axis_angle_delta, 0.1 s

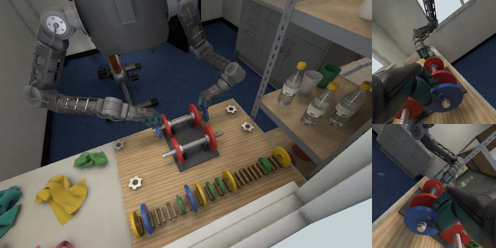R 308 -17 125, 15 22 -96, -8 97 21, 11, tips 14 32 124, 24 57 126, 6 59 126, -10 42 56. L 291 246 129, 2 -21 -98, -8 97 -22, 11, tips 15 -34 125, 23 -60 125, 7 -61 126, -10 -43 56. Base. Camera 888 -11 788, -62 16 -77, 32 94 -7

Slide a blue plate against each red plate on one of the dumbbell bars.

right position: -0.2 -0.1 1.1; rotation: -0.82 0.54 0.17 0.1; gripper: 2.4; thumb: 0.1 -0.7 0.0; index: 0.0 0.9 0.0; middle: 0.0 0.8 0.0; ring: 0.0 -0.1 0.4
left position: -0.1 0.0 1.2; rotation: -0.83 0.08 0.55 0.1; gripper: 2.2; thumb: 0.0 0.7 -0.1; index: 0.0 -0.6 0.0; middle: 0.0 -0.6 -0.1; ring: 0.0 0.2 0.4
